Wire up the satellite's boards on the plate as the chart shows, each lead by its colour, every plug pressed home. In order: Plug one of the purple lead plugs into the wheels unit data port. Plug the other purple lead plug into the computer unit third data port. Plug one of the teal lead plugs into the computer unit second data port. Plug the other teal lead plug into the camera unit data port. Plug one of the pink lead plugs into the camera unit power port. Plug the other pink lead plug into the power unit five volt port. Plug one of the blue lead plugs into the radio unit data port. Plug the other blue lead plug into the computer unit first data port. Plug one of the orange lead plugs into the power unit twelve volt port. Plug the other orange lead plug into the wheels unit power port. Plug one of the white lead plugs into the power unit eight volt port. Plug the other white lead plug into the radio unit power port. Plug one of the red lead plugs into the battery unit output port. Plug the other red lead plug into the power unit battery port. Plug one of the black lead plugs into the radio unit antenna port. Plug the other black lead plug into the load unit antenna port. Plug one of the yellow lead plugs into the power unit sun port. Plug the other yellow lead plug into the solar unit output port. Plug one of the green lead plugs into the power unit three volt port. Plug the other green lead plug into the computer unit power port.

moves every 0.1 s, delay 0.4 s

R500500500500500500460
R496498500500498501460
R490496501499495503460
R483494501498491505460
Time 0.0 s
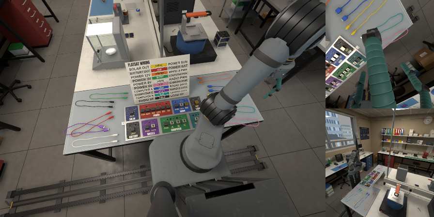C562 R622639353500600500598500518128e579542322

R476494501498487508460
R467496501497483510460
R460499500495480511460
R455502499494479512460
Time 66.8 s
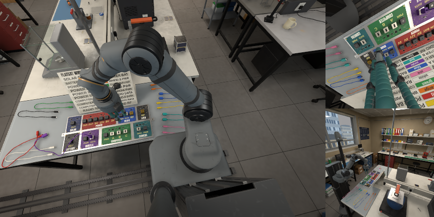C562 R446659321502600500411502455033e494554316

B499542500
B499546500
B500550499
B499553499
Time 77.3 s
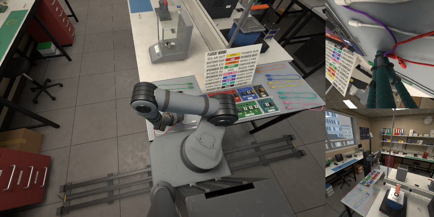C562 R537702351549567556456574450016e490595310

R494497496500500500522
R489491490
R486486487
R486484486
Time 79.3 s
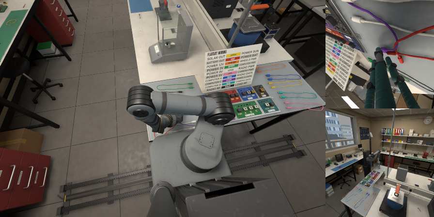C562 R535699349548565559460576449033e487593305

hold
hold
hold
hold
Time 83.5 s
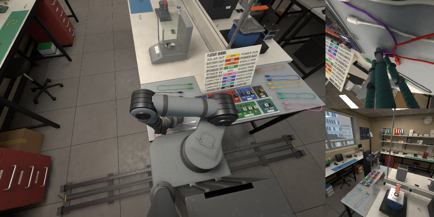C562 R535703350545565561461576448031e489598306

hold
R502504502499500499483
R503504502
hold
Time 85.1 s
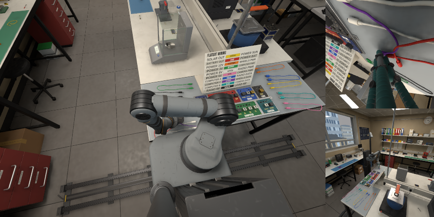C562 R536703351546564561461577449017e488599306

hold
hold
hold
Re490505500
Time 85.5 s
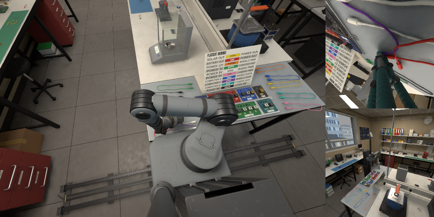C562 R536704351546565561461576448012e488599306

hold
R500503502e480508498
R501502502e476511497
Re477513496
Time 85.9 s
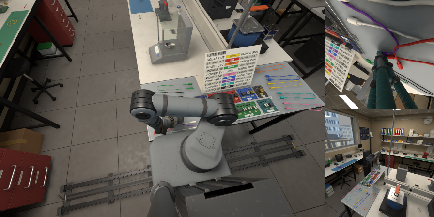C562 R536704351546565561461576448012e488599306

R501502502500500500521e481511497
R497498497e485504490
R492492490e488494480
R489486485
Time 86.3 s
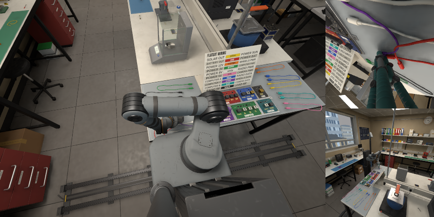C562 R536704351545565561461576448011e480602305

R487484484
R491489489
hold
R500500500
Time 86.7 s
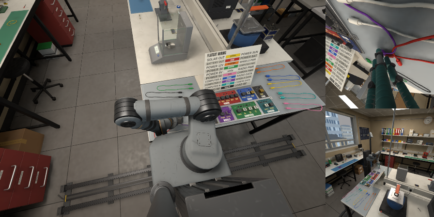C562 R534702347545565561461576448030e474603299

hold
hold
R505504506500502500500e509501517
R510508513500503500500e514503530
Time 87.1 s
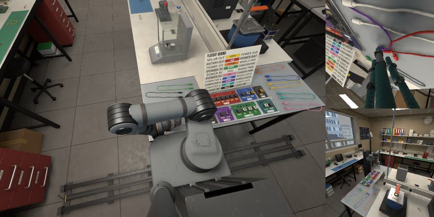C562 R531699344545565561461576448033e471599292

R512509516500503500500
R510509513500502500500
R505508508
R503508504
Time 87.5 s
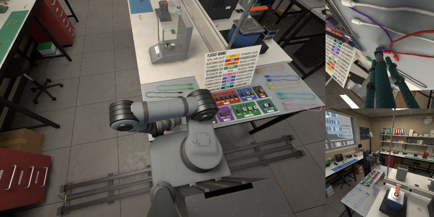C562 R532699345546565560461576448033e473599295

R501507501500500501500
R502507501
hold
R502504501
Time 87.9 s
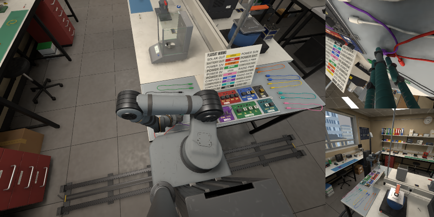C562 R535702351548565559459576450032e476601306

hold
hold
hold
R502504502499500500483
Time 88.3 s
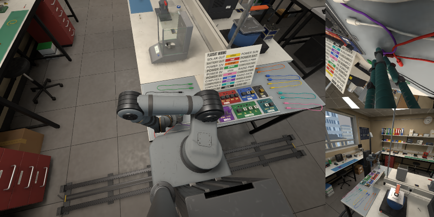C562 R535703351548565559458576450031e476602306

hold
hold
R502504502
R501505502499500499500
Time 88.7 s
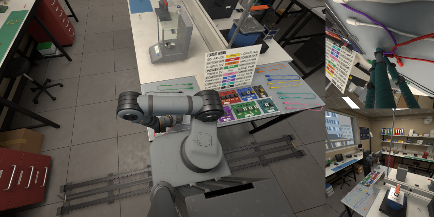C562 R535703351548565559458576450031e476602306

hold
hold
hold
hold
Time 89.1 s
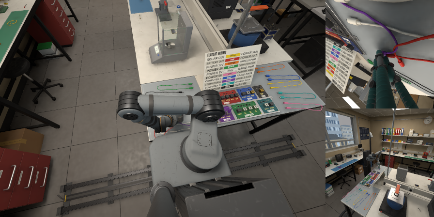C562 R536703351548565559458576450017e476602306

R501505502499500500493
hold
hold
hold
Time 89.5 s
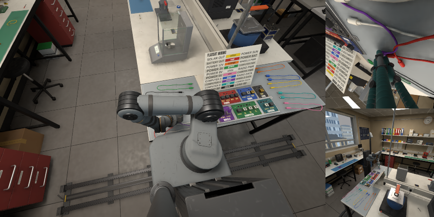C562 R536703351548565559459576450017e476602306

hold
hold
hold
R500503502
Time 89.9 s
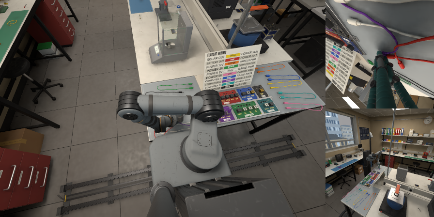C562 R536703351548565559459576450011e476602307

Re494504501
Re491508500
R497499499500500500522
R492493492
R488488486
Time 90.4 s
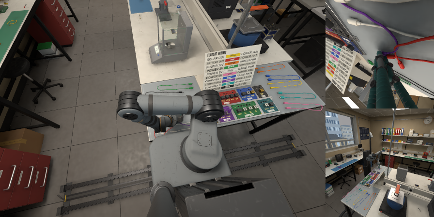C562 R536703351548565559459576450011e476602307

R487484484
R487484485
R487485486e485486477
R490489489e486491482
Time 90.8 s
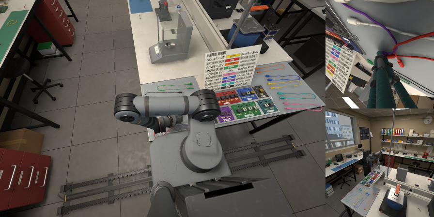C562 R535704350548565559459576450011e472603303

R495495494e491497491
hold
hold
hold
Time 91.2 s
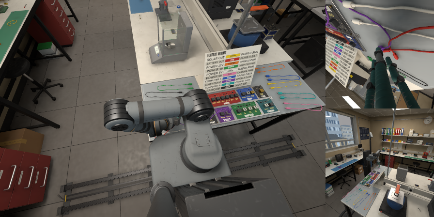C562 R529696342548565559459576449033e467596292

hold
R507505509
R514511518501499499500
R517514521501498499500
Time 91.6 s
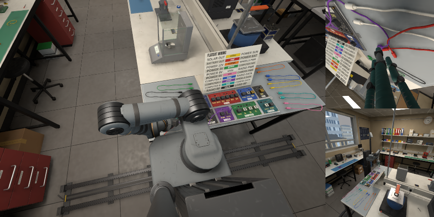C562 R528695341548565559459576450033e465595290

R515514518
R509513512501499500500
R504512506
R501510503
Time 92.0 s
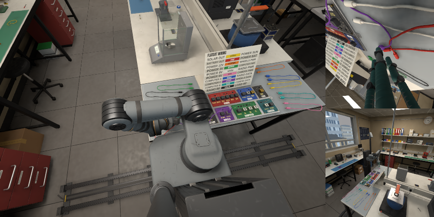C562 R531697345549564559459577450033e467598296

R500508501
R502507500e513500503
hold
hold
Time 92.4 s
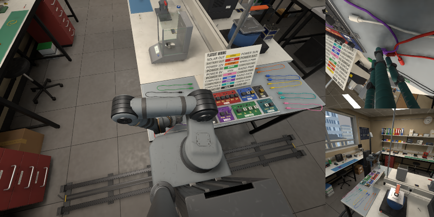C562 R535702351548563561461578451033e470605303

hold
hold
hold
R500502501500499500482
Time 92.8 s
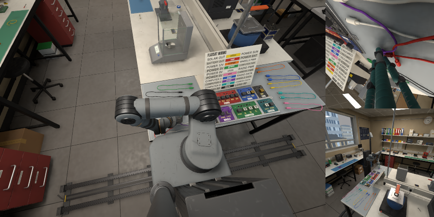C562 R535703351548563561461578451032e474605303

hold
R499502501
hold
hold
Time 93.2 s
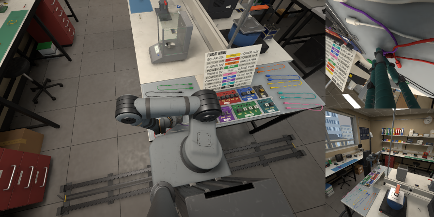C562 R535704351548563561461578451031e474605304

R499504501499500501500
hold
hold
R499504501499500500493
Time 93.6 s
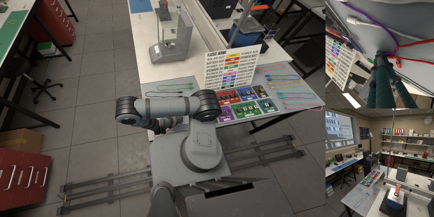C562 R535703351548562562461578451016e474605303

R500504502
hold
hold
hold
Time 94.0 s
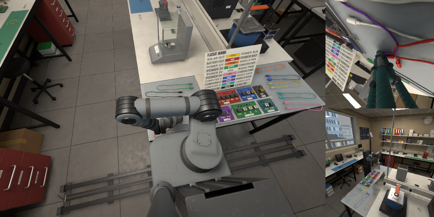C562 R535703351548563561461578451016e474605303

hold
R494498495499500501521
R489491488
R486487485
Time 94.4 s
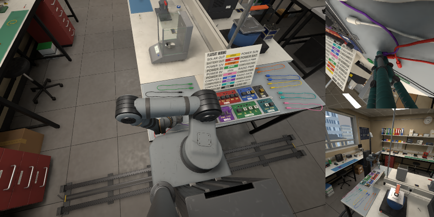C562 R536703351548563561461578451012e474605304

R487485485
R491489489500500499500
R497495495
hold
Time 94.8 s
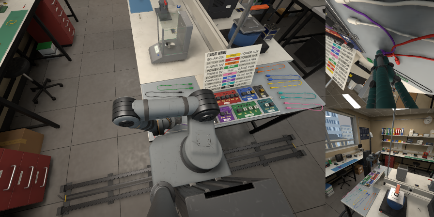C562 R533702348548563561460577450016e472602299

hold
hold
hold
R504504507
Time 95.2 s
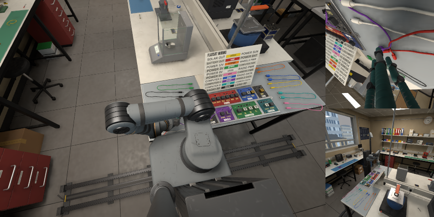C562 R530697344548563561461578450033e470598292

R509508513500499500500
R511510515
R510510513500498501500
R506509509
R503508504
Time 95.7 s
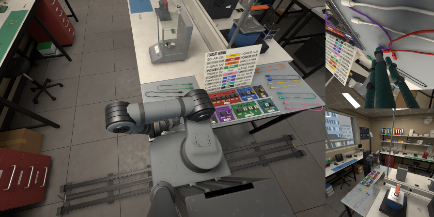C562 R530698345548563561461578450033e470599294

R500507502
R501508501
hold
hold
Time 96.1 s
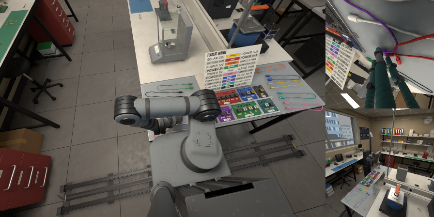C562 R534702350547563562462577450033e474603302

hold
R500502501499500500500
R500502501
hold
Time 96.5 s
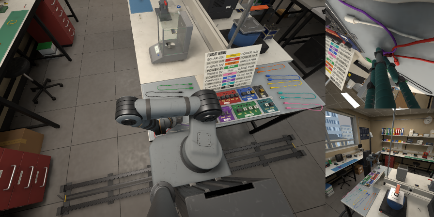C562 R534703351546563562462578450031e474605302

hold
hold
R500502501500500500482
R500503501
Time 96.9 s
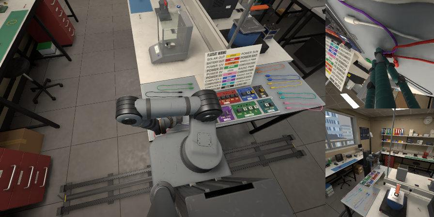C562 R534704351546564562462577449030e474605303

hold
hold
hold
hold
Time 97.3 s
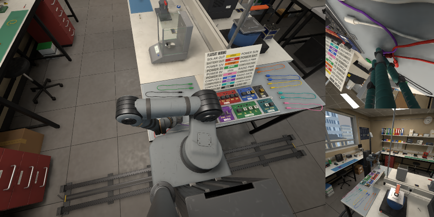C562 R535704351546563562462577449030e474605303

hold
hold
R500505501499500500493
R500505502
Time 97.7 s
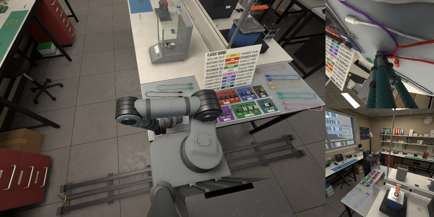C562 R535703351547563562462578450016e474605303

hold
hold
hold
hold
R495499495498499500522
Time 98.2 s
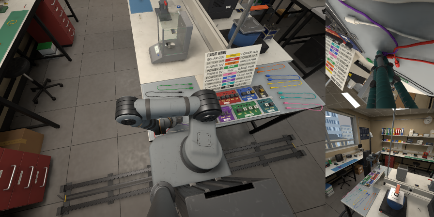C562 R535703351547563562462578451012e474605303

R490492488
R486487484
R487485484
R493491491500501500500
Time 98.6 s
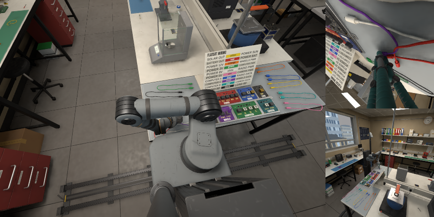C562 R535703351547563562462578451011e474605303

R499497498
R501500501
R500500500500500500500
hold
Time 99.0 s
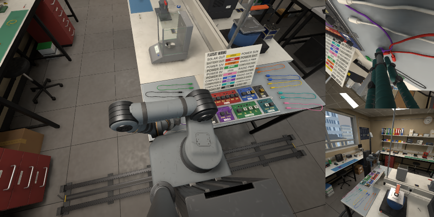C562 R531699346546564562462577449026e471599293

hold
R505500506
R510500512
R513500515
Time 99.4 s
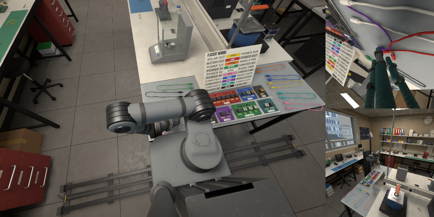C562 R530698344546564561462577449033e470598292

R511501513501500500500
R507506508e512505512
R503510502
R504509497
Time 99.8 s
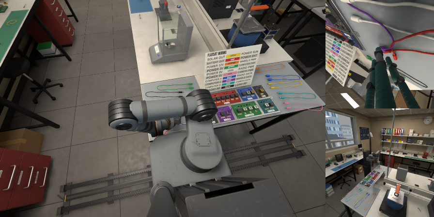C562 R532698347547564561462577449033e472598297

R505506495
R506503495
R506503495
R507502495
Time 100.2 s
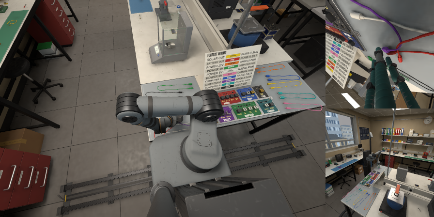C562 R535701351547563562462578450033e476601303

R507501495
R504498497
R500497500
hold
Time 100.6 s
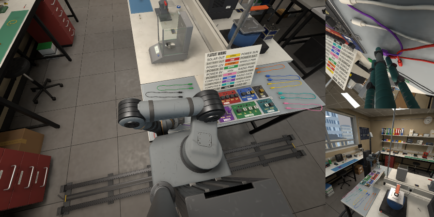C562 R537703349546563562462578450033e477604299

hold
hold
hold
R500501499500505500500
